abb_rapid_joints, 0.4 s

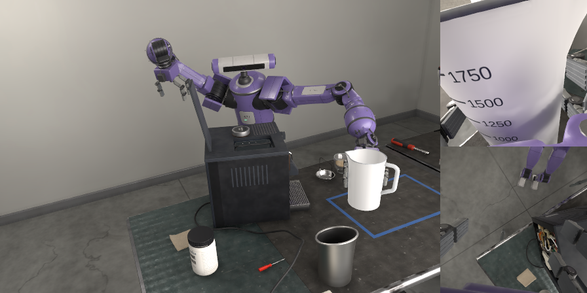R joints 155 67 -108 75 -42 117 -140, 496 -196 504, -25 0 -97, 0 100 0, 128. L joints 68 103 -78 70 66 20 -135, 686 693 275, 98 7 -17, 7 -100 0, 118. Torso joints 484. Camera 1906 742 987, -81 -41 -42, -41 91 -10
T_ROB_R: MoveAbsJ [155.2,67.0,-108.3,75.0,-42.4,116.5,-140.3], vmax, fine, tool0;
T_ROB_R: g_MoveTo 127.9;
T_ROB_L: MoveAbsJ [68.2,103.2,-77.8,70.3,65.6,20.5,-135.0], vmax, fine, tool0;
T_ROB_L: g_MoveTo 118.1;
Set_torso [484.3];

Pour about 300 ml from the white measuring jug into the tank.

T_ROB_R: MoveAbsJ [143.1,63.0,-107.3,70.6,-43.7,114.8,-144.3], vmax, fine, tool0;
T_ROB_L: MoveAbsJ [54.9,94.7,-66.2,64.3,51.9,17.2,-126.7], vmax, fine, tool0;
T_ROB_L: g_MoveTo 108.5;
Set_torso [526.7];
